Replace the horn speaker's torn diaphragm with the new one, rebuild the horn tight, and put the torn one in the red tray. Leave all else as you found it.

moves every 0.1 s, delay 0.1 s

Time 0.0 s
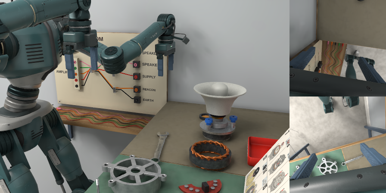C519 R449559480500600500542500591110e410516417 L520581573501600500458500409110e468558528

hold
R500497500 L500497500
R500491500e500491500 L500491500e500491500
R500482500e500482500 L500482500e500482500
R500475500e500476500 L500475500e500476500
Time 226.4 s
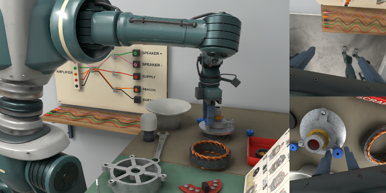C519 R550605489500600500524500403033e540524420 L386562602500600501586500449110e425539546

R500500500500437500500e501497501
R500500500500437500500
R500500501500437499500
R500500500499437500500
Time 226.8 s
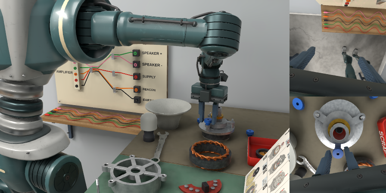C519 R550605489500600501591500459033e540523420 L386562602500600501586500449110e425539546

R500500500499437500500
R500500500500437500500
R500500500500437500500
R500500500500437500500e501496500
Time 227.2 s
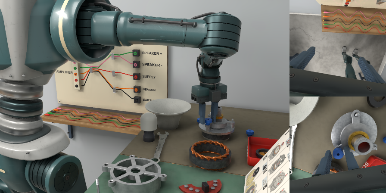C519 R550605489500600500589500546033e540524420 L386562602500600501586500449110e425539546

R500500500500437500500
R501500500500437500500
R500500499500437500500
R500500500500437500500
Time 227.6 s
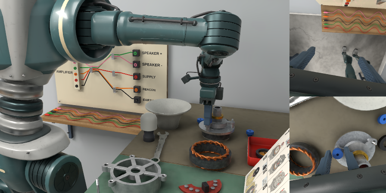C519 R550605489500600500520500598033e540523420 L385562602500600501586500449110e425539546

R500500500500437499500
R500500500500437499500
R500500500499440500500
R500500500499461500500
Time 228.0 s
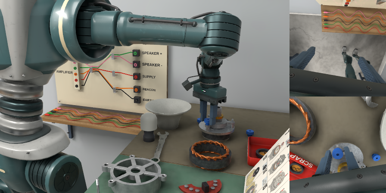C519 R550605489500600501436500577033e540523419 L386562602500600501586500449110e425539546

R500500501500485500500
R500500500
hold
R500500500500504500488
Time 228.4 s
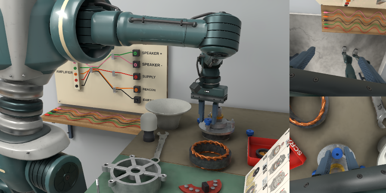C519 R550605489500600500414500551033e540523420 L386562602500600501586500449110e425539546

R500500500500525500500e501497501
R500500500500548500500
R499500500500560500500
R499500500500562500500
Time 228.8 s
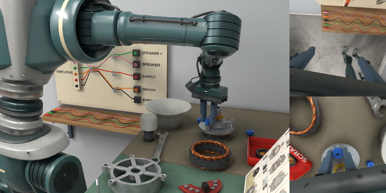C519 R550605489500600500435500576025e540523420 L386562602500600501586500449110e425539546

R500500500501563500494
R500500500501564500500
R500500500501563500500
R499500500501562500500e501497500
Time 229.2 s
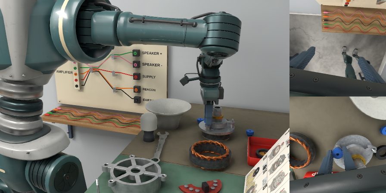C519 R550605489500600500519500598024e540524420 L386562602500600501586500449110e425539546

R499500500501563500500
R499500500501563500500
R499500500501563500500
R499500500501563500500
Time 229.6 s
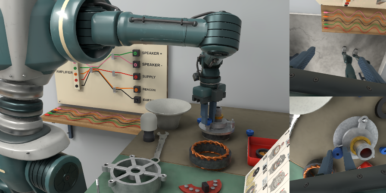C519 R550606489500600499588500547024e540523420 L386562602500600501586500449110e425539546

R499500500501563500500
R499500500501562500500
R499500500501562500500
R499500500501564500500e500499499
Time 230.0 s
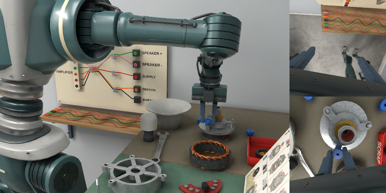C519 R550606489500600500592500461024e540524420 L386562602500600501586500449110e425539546

R499500500500562500500
R499500500500560500500
R499500500500546500500
R499500500500531500500
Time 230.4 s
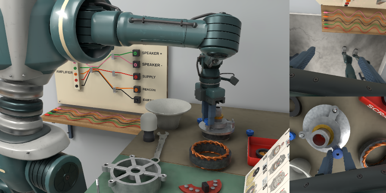C519 R550606489500600500529500404024e540524420 L386562602500600501586500449110e425539546

R499500500500521500500
R499500500500518500500
R499500500500514501500
R499500500501510501500
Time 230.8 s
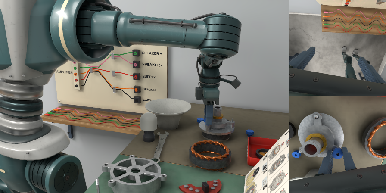C519 R550606489500600500492500400024e540524420 L386562602500600501586500449110e425539546

R500500500500498500500
hold
hold
hold
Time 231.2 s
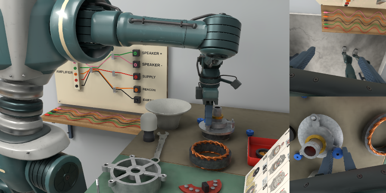C519 R550606489500600500489500401024e540524420 L386562602500600501586500449110e425539546

hold
R500500500500499500511
hold
hold
hold
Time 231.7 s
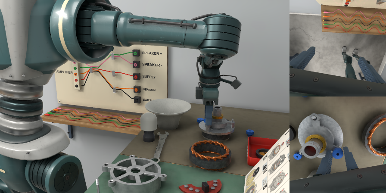C519 R550606489500600500490500401034e539524420 L386562602500600501586500449110e425539546

R500496500500499499500
R500483500500495499500
R500470502500490500500
R500462510500486501500
